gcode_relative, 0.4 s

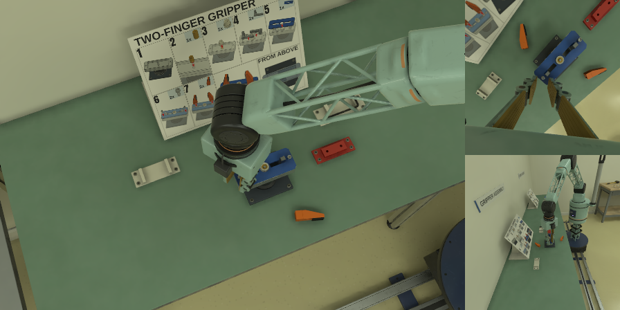R 888 399 101, 0 0 -100, -100 3 0, 32. Base. Camera 680 740 1244, 20 -31 -93, -85 -52 -1

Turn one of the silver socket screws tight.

G91 G1 X-15.1 Y-1.7 Z2.7 A0.0 B1.0 C0.7 S32.4
